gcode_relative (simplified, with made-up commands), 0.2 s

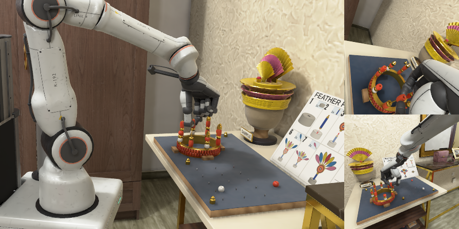R 402 305 131, 8 -4 -100, 44 90 0, 2, tips 25 49 154, 26 82 156, 9 64 89, -15 60 80, -31 60 72. Camera 378 -963 527, -4 96 -27, 100 6 6

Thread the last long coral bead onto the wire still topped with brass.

G91 G1 X0.2 Y0.5 Z-6.7 A1.0 B-0.1 C0.0 S0.0
